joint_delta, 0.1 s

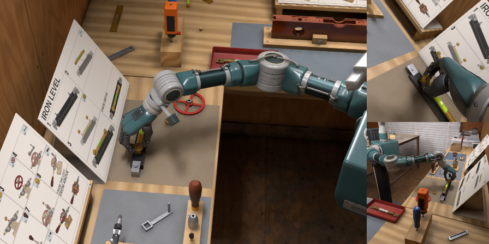R joints 89 6 -78 57 79 -62 6, 687 132 59, 0 0 -100, 71 71 0, 20, tips 14 29 124, 24 65 125, 6 63 125, -10 40 62, -21 39 56. Torso joints 569. Base. Camera 29 1102 1426, 31 -60 -74, -89 -45 -1

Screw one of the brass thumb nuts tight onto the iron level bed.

R529486441551364453850485t503513497i499491498m500494497r500500497l500500498 B500500500
